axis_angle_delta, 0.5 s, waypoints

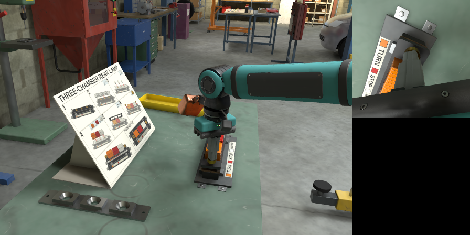R 339 -390 86, -1 0 -100, 97 25 -1, 0. Camera 604 387 546, -18 -90 -39, -98 18 3

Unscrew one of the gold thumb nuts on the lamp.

position: 0.1 -0.1 -0.8; rotation: 0.01 0.00 1.00 74.4; gripper: 0.0
